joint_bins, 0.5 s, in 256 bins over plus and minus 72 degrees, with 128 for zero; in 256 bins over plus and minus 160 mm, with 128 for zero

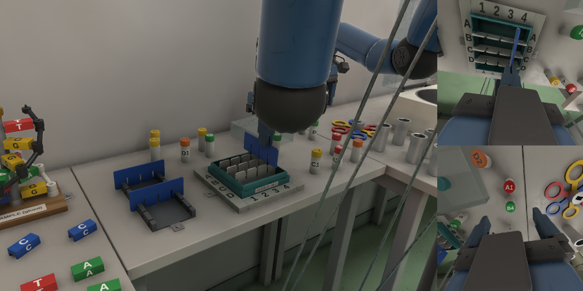R joints 14 8 92 0 -100 -14, 477 -313 124, 0 0 -100, 0 -100 0, 94. L joints -38 -1 102 0 -100 38, 354 2 116, 0 0 -100, 0 -100 0, 2. Torso joints 819. Base. Camera -217 525 452, 75 -51 -42, -55 -84 3

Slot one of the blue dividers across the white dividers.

128 128 128 128 128 128 255 128 128 114 128 142 128 0 128 128 128 128
